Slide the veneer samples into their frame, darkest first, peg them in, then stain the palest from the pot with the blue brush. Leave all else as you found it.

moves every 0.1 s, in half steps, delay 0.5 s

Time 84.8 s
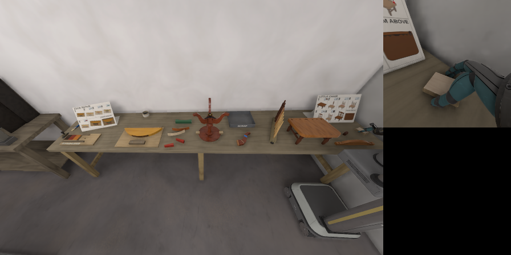C544 R890739458481581556595500532064t513501605i518577605m504578605e857636384

Rt500504500i500495500m500495500
Rt500499500i500501500m500495500
Ri500501500m500495500
Rt501500500i500499500m499500500
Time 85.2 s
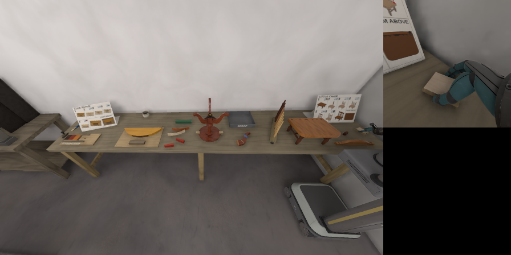C544 R890739458481581556595500532053t513506605i518571605m504573605e857636384

Rt500508500i500495500m500499500
Rt501515499i500491499m500497499
Rt501519498i500489499m500495499
R499488502t501517498
R499466502t501517498i499488499m500493499
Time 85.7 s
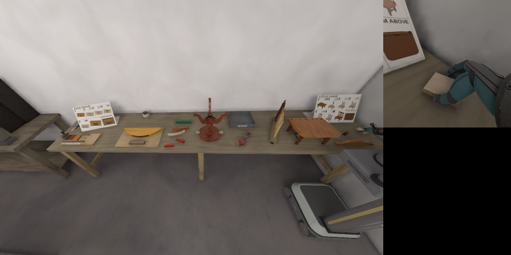C544 R890739458481581556595500532051t513506605i518570605m504569605e857636384

R488440504502502501500
R468426507503506502500
R449414513504510501500i500488498m500494499
R436408518504512501500
R432402521504514501500
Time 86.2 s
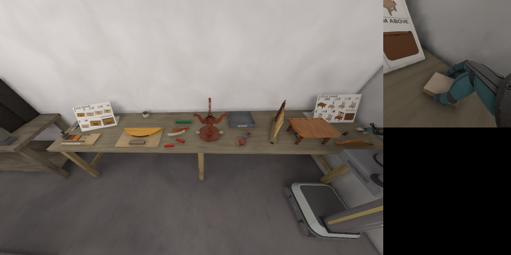C544 R890739458481581556595500532047t513509605i518568605m504569605e857636384

R431398522504514501500
R432396523502516501500
R434396527500516500500e397440486
R436396528500518500500
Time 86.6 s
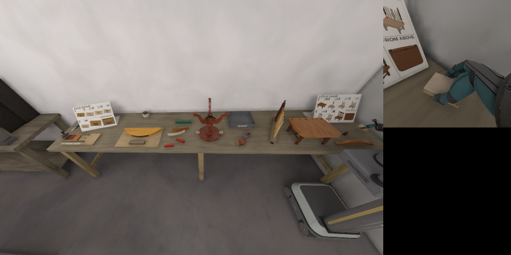C544 R885726459482580558596500529047t513509605i517568606m504568605e850625384

R440394529500518500500
R442392530500518500500
R444392531499516502500
R443394529497516500500
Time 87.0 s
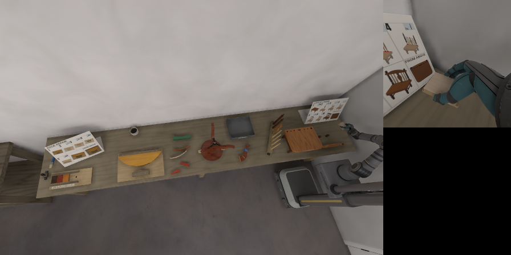C567 R906906434475578557591500541047t513509605i518568605m504568605e884809348

R438394512496514501500
R438394512497512500500
R440392511499510501500
R441392510499508501500
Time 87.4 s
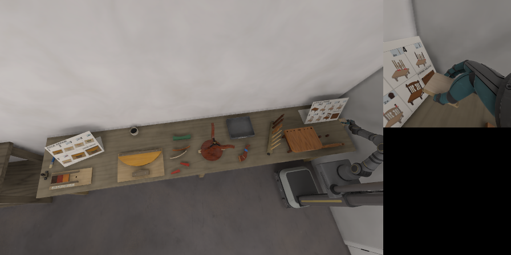C567 R893886436481578560595499531047t513509605i518568605m504568605e868801340

R443392508500508503500
R450400507
R459414508500504500500
R473440506
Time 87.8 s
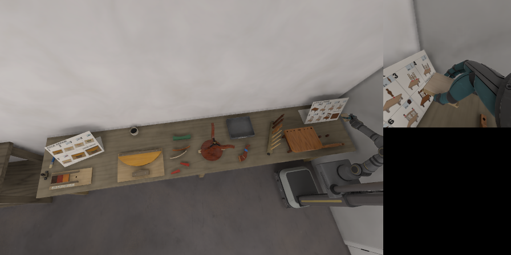C567 R882866439487579560598499522047t513509605i518568605m504568605e864798332

R487470504t500517497
hold
hold
R501500501
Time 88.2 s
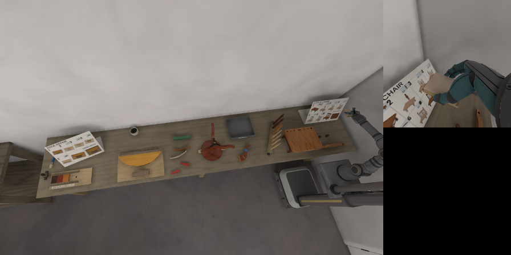C567 R871846440489579560599501517047t513509605i518568605m504568605e862797329

hold
hold
hold
hold
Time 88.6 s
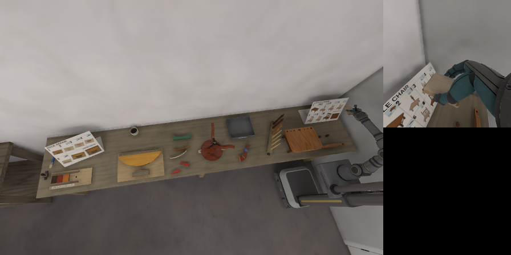C567 R868839441490579560599500516047t512508604i518567605m504568605e862797330

R504500502
hold
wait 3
Rt502518498 B500502500
B500506500
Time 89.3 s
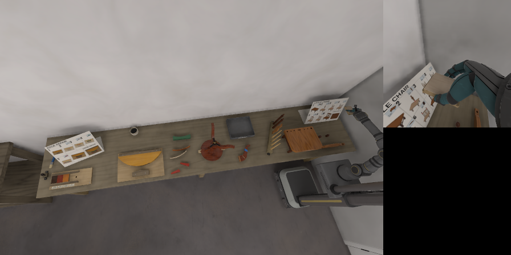C567 R868839441490579560599500516047t512508604i518567605m504568605e862797330

B500510500
R497498500 B500514500
B500518500
B500523500
B500527500
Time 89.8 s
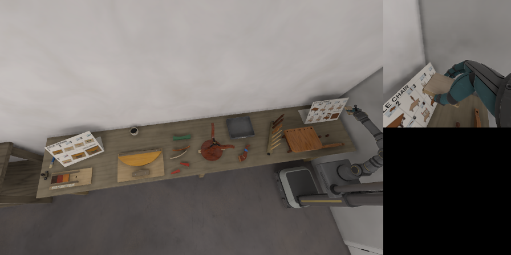C567 R868839441490579560599500516047t512508604i518567605m504568605e861797329

B500531500
B500534500
B500538500
B500542500
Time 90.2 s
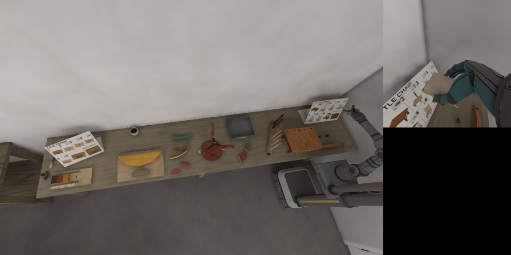C567 R862839440490579560599500516047t512508604i518567605m504568605e856797329

B500545500
B500548500
B500552500
B500555500
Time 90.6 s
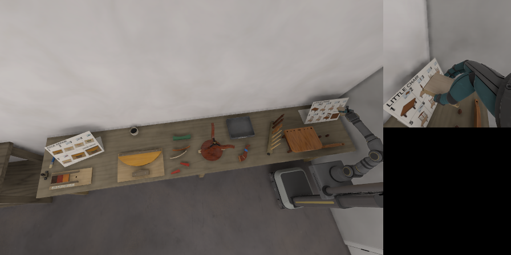C567 R848839438490579560599500516047t512508604i518567605m504568605e844797327

B500558500
B500561500
B500564500
B500566500
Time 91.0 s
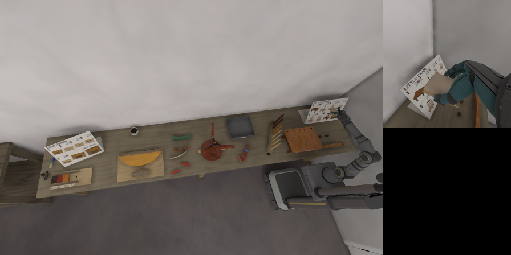C567 R829839434490579560599500516047t512508604i518567605m504568605e825797323

B500568500
B500570500
B500572500
Rt503518498 B500573500
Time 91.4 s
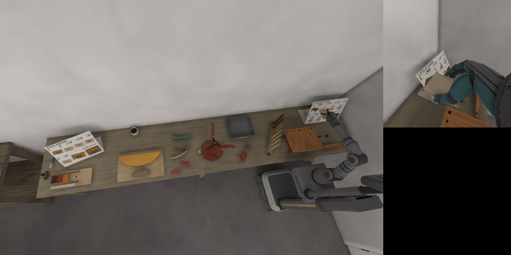C567 R804839430490579560599500516047t512508604i518567605m504568605e801797319

B500575500
B501576500
B501577500
B500577500
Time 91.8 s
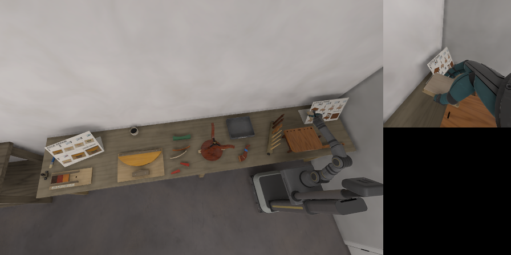C567 R776839425490579560599500516047t512508604i518567605m504568605e773797315

B500578499
B500579499
B500579500
B500578500
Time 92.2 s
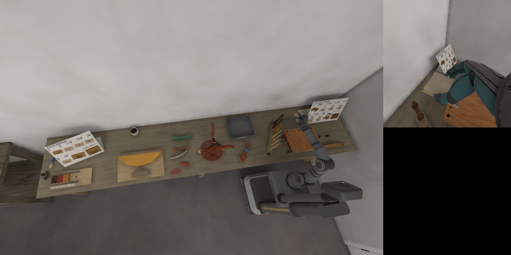C567 R744838420490579560599500516047t514508604i518567605m504568605e742797310

B500577500
Rt500518498 B500577500
B500577500
B500576500
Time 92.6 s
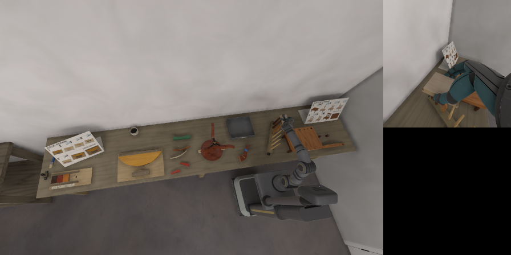C567 R712839415490579560599500516047t514508604i518567605m504568605e709797304

B500574500
B500572500
B500570500
R501500501 B500568500
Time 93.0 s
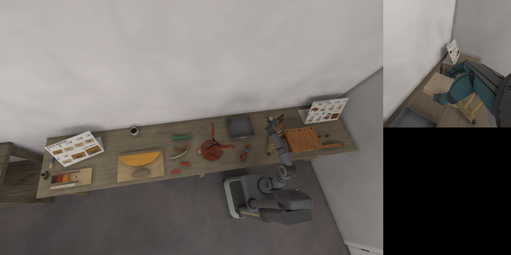C567 R679839410490579560599500516047t513508604i518567605m504568605e677797299

B500566500
B500564500
B500562500
B500559500
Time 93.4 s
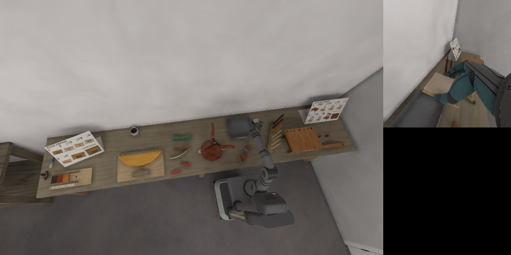C567 R649839404490579560599500516047t513508604i518567605m504568605e646797294

B500556500
B500553500
B500550500
B500546500
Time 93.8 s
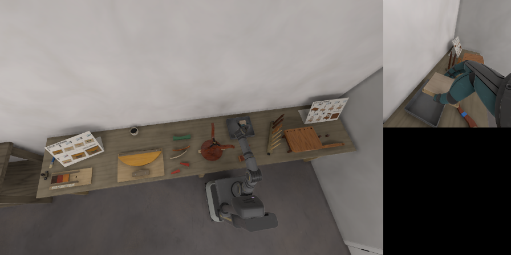C567 R621839400490579560599500516047t513508604i518567605m504568605e618797289

B500542500
B500539500
B500536500
B500532500
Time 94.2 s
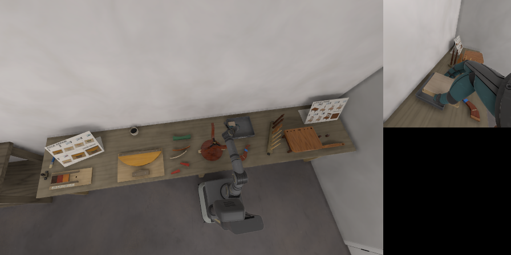C567 R598839396490579560599500516047t513508604i518567605m504568605e594797285

B500527500
B500523500
B500520500
B500516500
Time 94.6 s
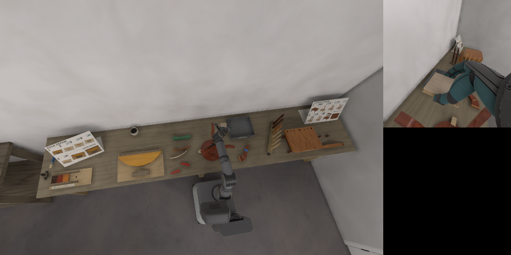C567 R581839393490579560599500516047t513508604i518567605m504568605e576797282

B500511500
B500506500
B500503500
B500503500
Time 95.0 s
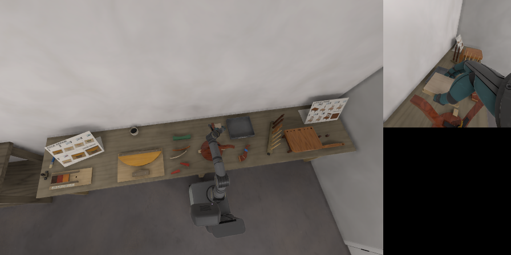C567 R570839391490579560599500516047t513508604i518567605m504568605e565797280

B500506500
B500510500
B501514500
B501518500
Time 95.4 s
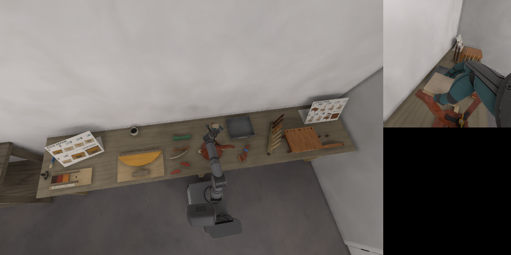C567 R565839391490579560599500516047t513508604i518567605m504568605e559797279

B500522500
B499526500
B500530500
B500534500
